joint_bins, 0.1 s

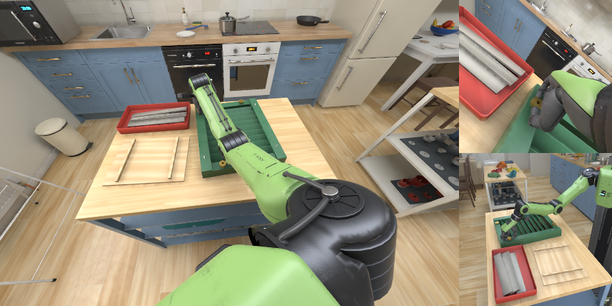R joints 55 11 57 -75 11, 735 -290 52, 0 0 -100, 95 -31 0, 9, tips 16 31 107, 18 65 108, 6 44 72, -10 41 64. Torso joints 642. Base. Head -35 52. Camera 111 -44 540, 51 -35 -79, -57 -82 0

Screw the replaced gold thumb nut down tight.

128 128 128 128 128 30 128 128 128 128 130 129 128 128 128 128 128 128 128 128 128 128 128 128
